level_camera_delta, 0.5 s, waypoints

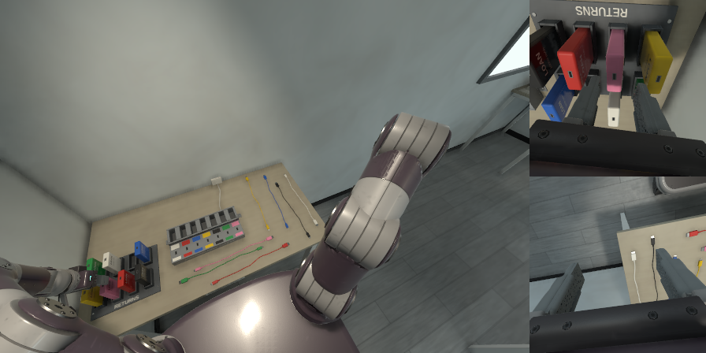R 342 647 391, 0 100 0, -92 0 -39, 94. L -602 777 177, -6 97 22, -96 0 -27, 44. Base. Camera 913, 0 75 66, 100 0 0

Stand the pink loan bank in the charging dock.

R500500500500500500500 L506534500500484500500
